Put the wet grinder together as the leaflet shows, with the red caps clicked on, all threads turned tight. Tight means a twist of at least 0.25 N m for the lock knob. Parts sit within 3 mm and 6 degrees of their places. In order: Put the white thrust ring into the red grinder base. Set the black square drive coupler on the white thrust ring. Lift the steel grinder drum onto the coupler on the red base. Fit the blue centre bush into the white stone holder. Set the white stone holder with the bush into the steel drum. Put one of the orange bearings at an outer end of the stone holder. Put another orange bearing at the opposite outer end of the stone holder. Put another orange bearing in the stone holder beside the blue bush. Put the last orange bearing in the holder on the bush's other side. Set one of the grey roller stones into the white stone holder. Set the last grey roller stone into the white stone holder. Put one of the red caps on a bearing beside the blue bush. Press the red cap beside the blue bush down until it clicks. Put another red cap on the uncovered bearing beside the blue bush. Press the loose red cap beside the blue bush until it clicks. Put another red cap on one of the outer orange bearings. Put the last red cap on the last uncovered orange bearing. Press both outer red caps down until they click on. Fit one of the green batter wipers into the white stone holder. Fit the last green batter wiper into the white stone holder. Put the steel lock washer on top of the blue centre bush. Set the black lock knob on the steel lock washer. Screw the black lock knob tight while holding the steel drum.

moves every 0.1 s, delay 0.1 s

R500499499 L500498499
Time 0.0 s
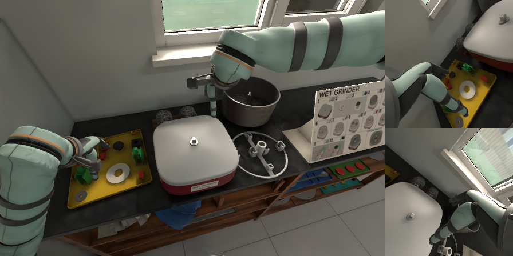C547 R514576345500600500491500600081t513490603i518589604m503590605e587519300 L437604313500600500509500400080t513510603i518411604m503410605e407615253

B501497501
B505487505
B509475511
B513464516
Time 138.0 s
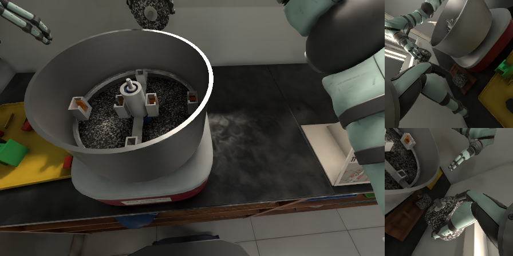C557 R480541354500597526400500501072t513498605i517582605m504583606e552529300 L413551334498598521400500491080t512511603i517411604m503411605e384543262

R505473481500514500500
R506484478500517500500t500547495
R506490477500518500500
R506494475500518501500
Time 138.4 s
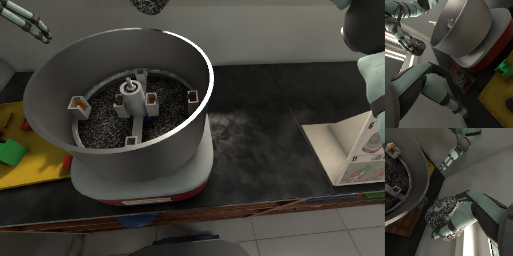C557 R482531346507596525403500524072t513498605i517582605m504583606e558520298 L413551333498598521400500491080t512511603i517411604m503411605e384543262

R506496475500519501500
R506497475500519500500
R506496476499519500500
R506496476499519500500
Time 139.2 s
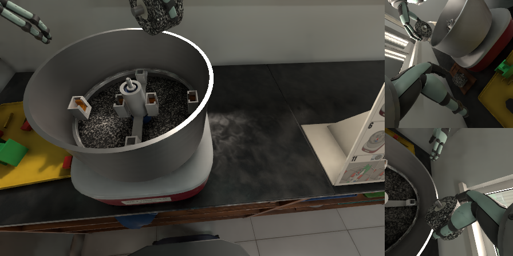C557 R487531326519597518432499573072t512498605i517582605m504583606e567506291 L413551334498598521400500491080t512511603i517411604m503411605e384543263

R505497476499519500500
R505498477500519500500
R506499477500519500500
R506501476500519500500
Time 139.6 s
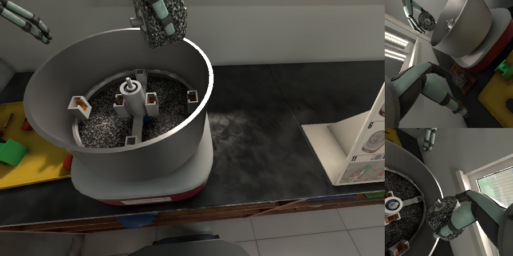C557 R489532316523597512456500590072t512498605i517582605m504583606e565496285 L413551334498598521400500491080t512511603i517411604m503411605e384543263

R506501476500518500500
R506502478500517500500
R505504481500515500500
R503512486500511500500
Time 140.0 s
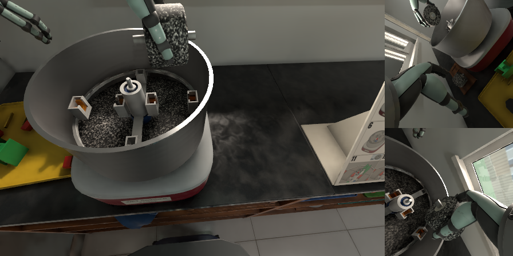C557 R492535307525597505482499598072t512498605i517582605m504583606e561487277 L413551334498598521400500491080t512511603i517411604m503411605e384543263

R502522491499507500500
R502533496
R502539498
R501534498t502546495
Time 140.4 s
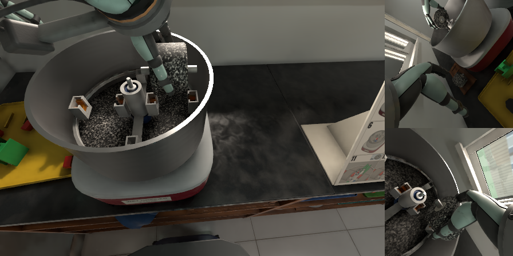C557 R492548304526597502491500600072t512498605i517582605m504583606e557487277 L413551334498598521400500491080t512511603i517411604m503411605e384543263

R501522498
R501509498
hold
hold
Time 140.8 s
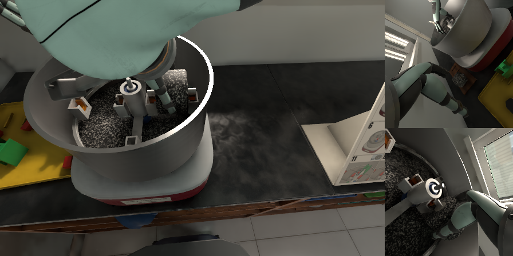C557 R492557304526597502490500600072t512498605i517582605m504582606e555491280 L413551334498598521400500491080t512511603i517411604m503411605e384543263

hold
hold
hold
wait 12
R501497497501501499500
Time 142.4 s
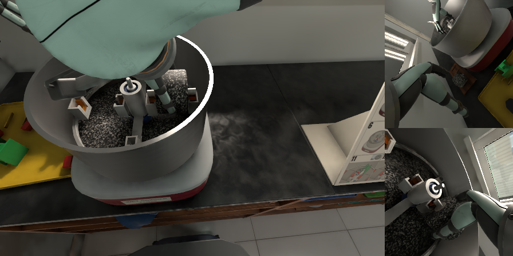C557 R492557304526597502490500600072t512498605i517582605m504582606e555491280 L413551334498598521400500491080t512511603i517411604m503411605e384543263

R500497496501502499500
R500497497
R501498498t502545496i500464497
R502502499
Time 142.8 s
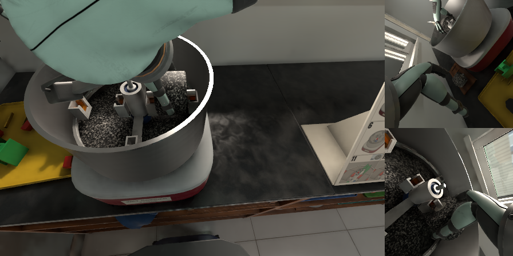C557 R492557303527596503492500600072t512498605i518582605m504582606e554490280 L413551334498598521400500491080t512511603i517411604m503411605e384543263

R501504499
R501502499
hold
R501497498
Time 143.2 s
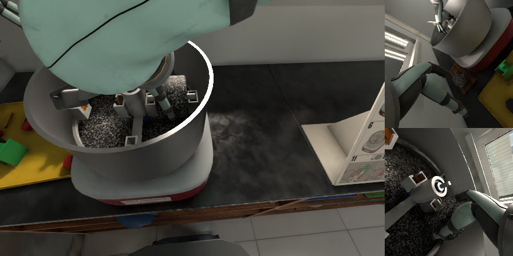C557 R492560303527596502492500600072t512498605i519581606m505582606e553491280 L413551334498598521400500491080t512511603i517411604m503411605e384543263

hold
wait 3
Rt503545496i498465497
hold
hold
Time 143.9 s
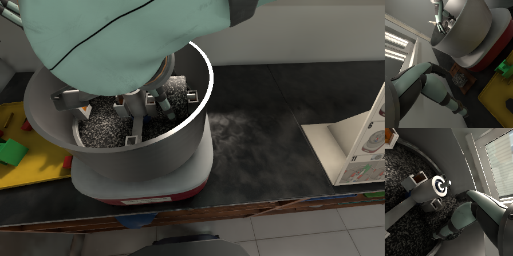C557 R492560303526596502492500600072t512498605i519581606m505582606e553491280 L413551334498598521400500491080t512511603i517411604m503411605e384543263

R501500499
R501505499e497508507
R501506499
R501505498
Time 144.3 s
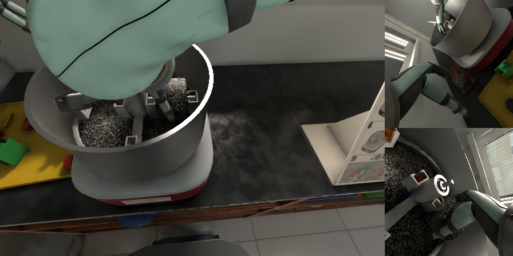C557 R492562303527596503492500600072t513497605i518581605m504582606e553492282 L413551334498598521400500491080t512511603i517411604m503411605e384543263

R501502498
hold
hold
hold
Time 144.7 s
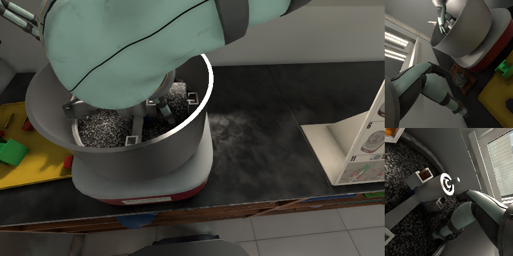C557 R492564303526596503492499600072t513497605i518581605m504582606e552493283 L413551334498598521400500491080t512511603i517411604m503411605e384544263

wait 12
R501497499t501538499i499469499m499485500
R502498499t500516502i500487501m500494500
Rt500499500i500501500m500501500
hold
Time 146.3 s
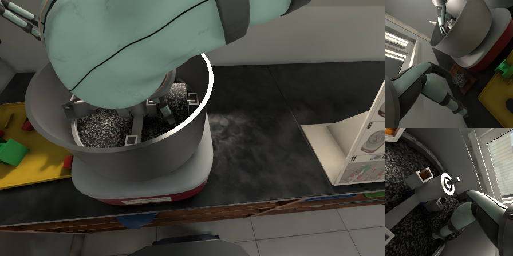C557 R492564303526596503492500600073t513496605i518582605m504582606e553493283 L413551334498598521400500491080t512511603i517411604m503411605e384544263

R501497499t500499500i500501500m500502500
Ri500501501m500502500
R501498499t500499500i500503500m500504500
R501497499t500498499i500504499m500505500
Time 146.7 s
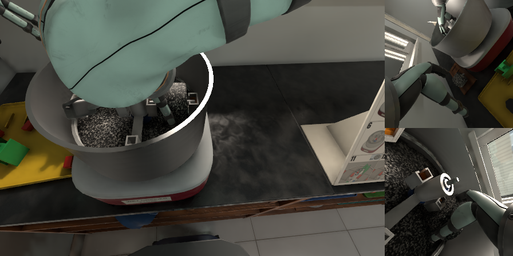C557 R492564304526596503492500600081t513492604i518587605m504586606e553493283 L413551334498598521400500491080t512511603i517411604m503411605e384544263

R501487499t500497499i500503499
R502474499m499502499
R504460499
R508451500i499500500
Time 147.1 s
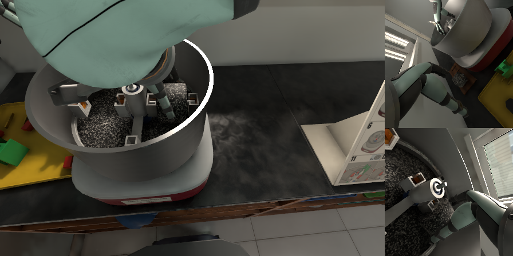C557 R493556304526596502492500600081t513490603i518590604m504589606e554491281 L413551334498598521400500491080t512511603i517411604m503411605e384544263

R517456502i500499500
R527466505e528496494
R538479509e536503499
R547491511e544509501 L503500500
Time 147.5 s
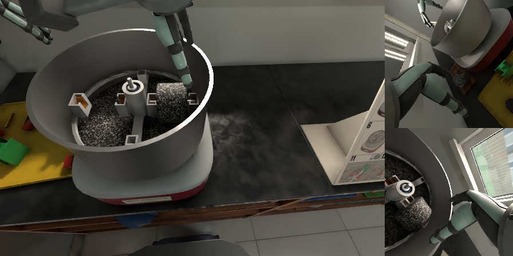C557 R501539306526597503492500600081t513489603i518589604m503589605e564485275 L413551334498598521400500491080t512511603i517411604m503411605e384544263

R553504512 L511506504
R555515512 L520514510501500500500
R555521512 L530524517501499500500
R553524512 L539532522502499501500
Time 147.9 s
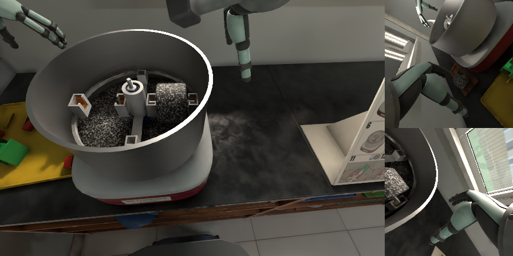C557 R524543312526597503492499600081t513489603i518589604m503589605e586492275 L418556338498598521400500491080t512511603i517411604m503411605e386546265

R553526512 L544536524502499501500
R553525511 L544537525502499500500
R551524510 L544535524502499500500
R547522509 L541533522503499500500
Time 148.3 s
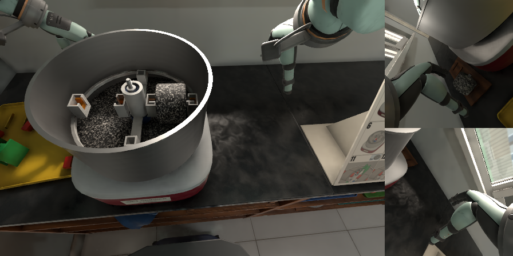C557 R547555317526597503492499600081t513489603i518589604m503589605e607504270 L437573349497597523401500490080t512511603i517411604m503411605e395556274

R536517507 L530528516
R524510505 L518520510502499500500
R511504502 L508510504
L502503500
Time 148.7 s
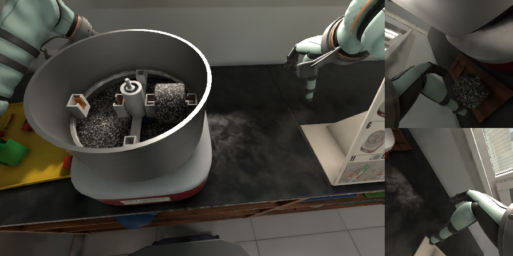C557 R561562320526596503492499600081t513489603i518589604m503589605e618514263 L448584356497597525401500488080t512511603i517411604m503411605e404563279

hold
R499498499
hold
hold
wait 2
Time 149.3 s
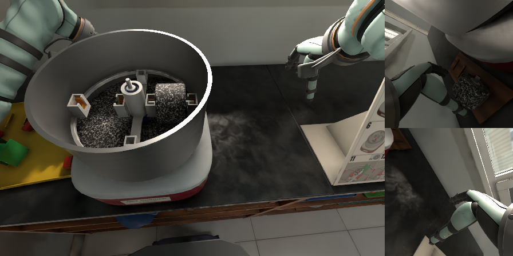C557 R561562321526596503492499600081t513489603i518589604m503589605e619514263 L448585356497597526401500488080t512511603i517411604m503411605e404564279

L499498499
R498498499
L499498499
hold
hold
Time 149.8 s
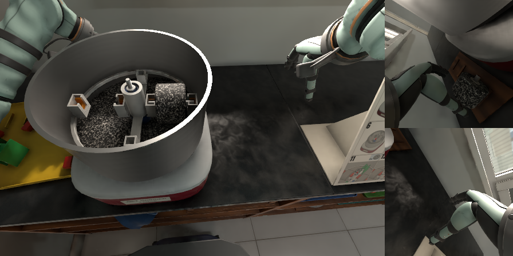C557 R560562321526596503492499600081t513489603i518589604m503589605e618514263 L448585356497597526401500488080t512511603i517411604m503411605e404564279

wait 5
L500500497500499500500
L500502496
L500504497
L500505498
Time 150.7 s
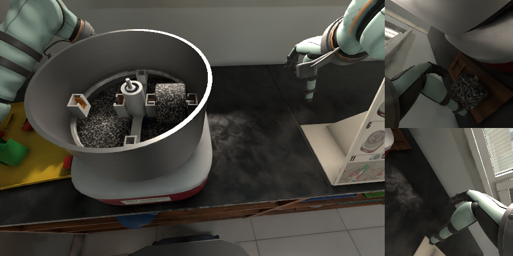C557 R560562321526596503492499600081t513489603i518589604m503589605e618514263 L448586355497597526401500487080t512511603i517411604m503411605e404565279

L500510498
L500515499
L500516499
L500517499
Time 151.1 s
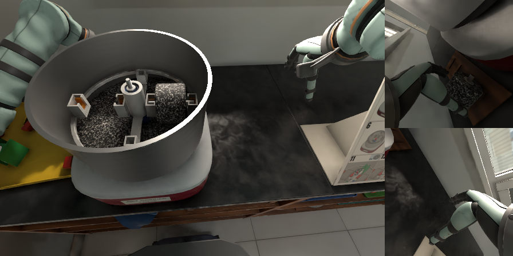C557 R560562321526596503492499600081t513489603i518589604m503589605e618514263 L448591355497597525401500487080t512511603i517411604m503411605e404568278

L500517499
L500515498
L499509498
hold
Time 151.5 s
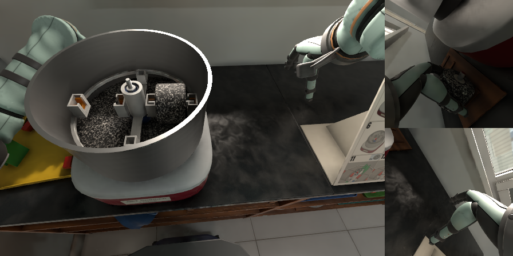C557 R560562321526596503492499600081t513489603i518589604m503589605e618514263 L448599355497597525401500487080t512511603i517411604m503411605e404572277

hold
hold
hold
L500498499
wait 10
Lt500497501i500501501m500501500
L500499499t500491501i500509501m500507500
L500501499m500512500
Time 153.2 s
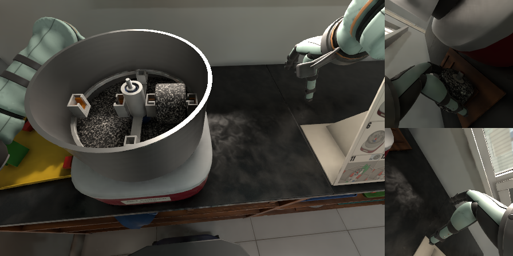C557 R560562321526596503492499600081t513489603i518589604m503589605e618514263 L448599355497597526401500487080t512509604i517411604m503411605e404572276

Li500503500m500511500
Lt501491502i500505502m500501501
Lt501471502i500517503m500505501
Lt503453496i500530501m500513500
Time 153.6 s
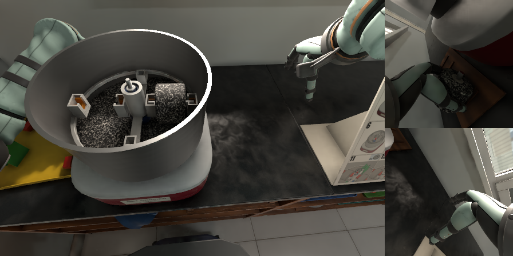C557 R560562321526596503492499600081t513489603i518589604m503589605e618514263 L448600355497597526401500487075t512504604i517417605m503417605e404573277

Lt503449493i499534499m500516499
R500499500 L500498499t504450491i499534498m500517499
L500488499
L500475499t504450491
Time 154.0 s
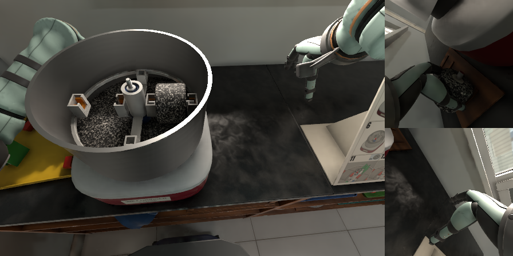C557 R561562321526596503492499600081t513489603i518589604m503589605e618514263 L448599355496597525401500487071t512502605i517418606m503418605e404572276

L501457498
L501444497
L501440496500498500500
L501442494500496500500
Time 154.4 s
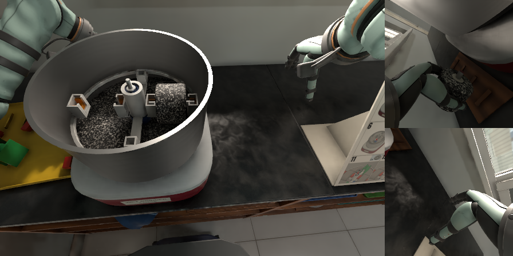C557 R561562321526596503492499600081t513489603i518589604m503589605e619514262 L448581355496597525401500487071t514502605i517418605m503417605e404564278

L502443491500495499500
L502443489500493500500t501451491m501517499
L502444488500491500500
L503444487500491500500
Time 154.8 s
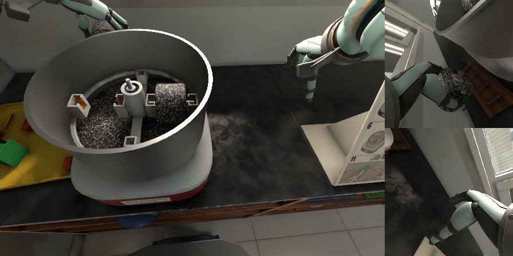C557 R561562321526596503492500600081t513489603i518589604m503589605e619514262 L449558351494597525403500478071t514502605i517418605m503417605e402550280

L503446486500491500500
L503449486500490500500
L504460484500488500500
L504472481500485500500
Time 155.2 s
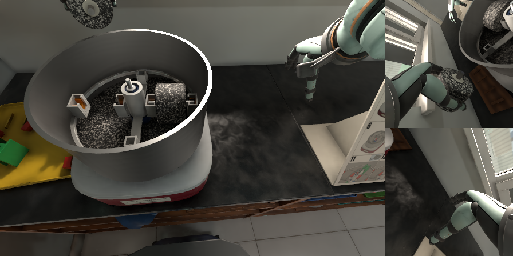C557 R561562321526596503492499600081t513489603i518589604m503589605e618514263 L450536346490597523407500463071t513502605i517418605m504417605e402536279

L504484478500483499500
L505490476501482499500
L505495475500481500500
L505496475500481500500
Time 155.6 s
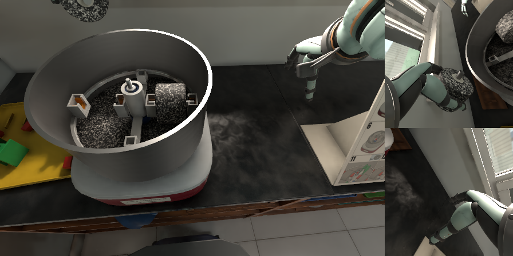C557 R561562321526596503492500600081t513489603i518589604m503589605e619514263 L452531337485597521420500440071t513502605i517418605m504417605e397530274

L506496475500482500500
L505496475500482500500
L505496475499481500500
L506496476499481499500
